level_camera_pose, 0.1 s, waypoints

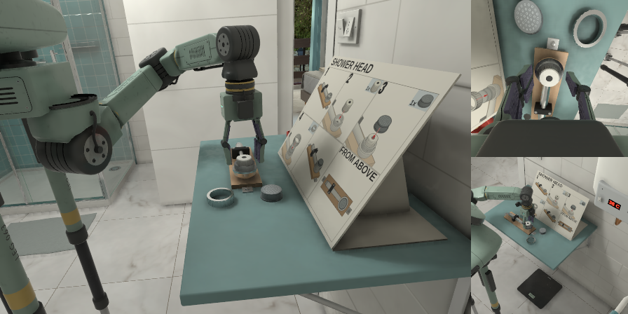R 3 259 636, 0 100 0, -98 0 -21, 61. Camera 327, -2 38 92, 100 6 0
R501565409500600500402500479061

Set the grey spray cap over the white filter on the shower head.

R501563409500600500402500479061
